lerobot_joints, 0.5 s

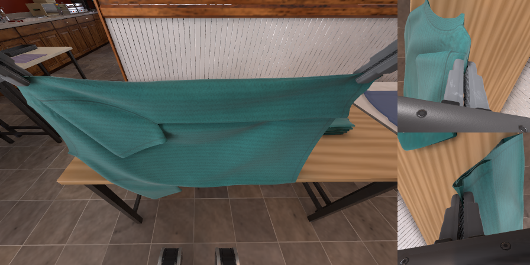R joints 138 74 -95 122 -76 100 -42, 367 -300 1157, 44 1 -90, -90 -2 -44, 3. L joints 138 76 -94 123 -76 102 -41, 356 312 1157, 44 1 -90, 90 1 44, 4. Torso joints 379. Base. Head 0 45. Camera 121 0 1254, 71 0 -71, 0 -100 0
{"right_j1.pos": 137.9, "right_j2.pos": 73.8, "right_j3.pos": -95.1, "right_j4.pos": 122.0, "right_j5.pos": -76.2, "right_j6.pos": 99.7, "right_j7.pos": -41.8, "right_grip.pos": 3, "left_j1.pos": 138.4, "left_j2.pos": 76.4, "left_j3.pos": -94.0, "left_j4.pos": 123.5, "left_j5.pos": -76.5, "left_j6.pos": 102.1, "left_j7.pos": -41.0, "left_grip.pos": 3, "t1.pos": 378.7, "forward.pos": 0.0, "left.pos": 0.0, "turn_left.pos": 0.0, "pan.pos": 0.0, "tilt.pos": 45.0}

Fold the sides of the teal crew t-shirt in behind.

{"right_j1.pos": 131.8, "right_j2.pos": 68.3, "right_j3.pos": -102.0, "right_j4.pos": 114.2, "right_j5.pos": -79.1, "right_j6.pos": 93.9, "right_j7.pos": -45.6, "right_grip.pos": 0, "left_j1.pos": 130.2, "left_j2.pos": 71.6, "left_j3.pos": -98.5, "left_j4.pos": 116.1, "left_j5.pos": -80.3, "left_j6.pos": 96.9, "left_j7.pos": -44.5, "left_grip.pos": 0, "t1.pos": 378.7, "forward.pos": 0.0, "left.pos": 0.0, "turn_left.pos": 0.0, "pan.pos": 0.0, "tilt.pos": 45.0}
